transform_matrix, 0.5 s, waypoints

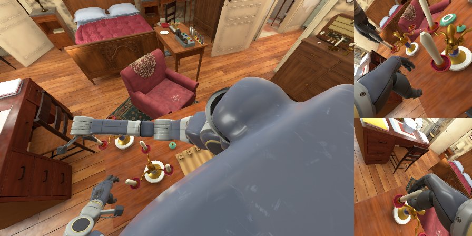R 574 94 280, 0 -1 -100, 95 30 -1, 12, tips 15 32 125, 24 58 125, 6 59 125, -10 43 56, -22 42 51. L 302 151 203, 0 0 -100, -86 51 0, 65, tips 15 -6 124, 24 -87 126, 6 -87 125, -10 -40 66, -22 -39 60. Base. Head -45 57. Camera 82 -49 871, 38 -38 -84, -71 -71 0
right matrix: -0.299 0.954 -0.004 0.574 0.954 0.299 -0.006 0.094 -0.005 -0.006 -1.000 0.280; gripper: 0.012; thumb: 0.015 0.032 0.125; index: 0.024 0.058 0.125; middle: 0.006 0.059 0.125; ring: -0.010 0.043 0.056; little: -0.022 0.042 0.051
left matrix: -0.508 -0.861 0.001 0.302 -0.861 0.508 -0.004 0.151 0.003 -0.003 -1.000 0.203; gripper: 0.065; thumb: 0.015 -0.006 0.124; index: 0.024 -0.087 0.126; middle: 0.006 -0.087 0.125; ring: -0.010 -0.040 0.066; little: -0.022 -0.039 0.060
base: 0.000 0.000 0.000
head: -0.785 1.001

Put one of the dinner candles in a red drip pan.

right matrix: -0.300 0.954 -0.013 0.572 0.954 0.299 -0.014 0.096 -0.010 -0.016 -1.000 0.268; gripper: 0.000; thumb: 0.017 0.047 0.120; index: 0.022 0.050 0.122; middle: 0.006 0.052 0.122; little: -0.021 0.042 0.051
left gripper: 0.066; ring: -0.010 -0.040 0.065; little: -0.021 -0.039 0.060
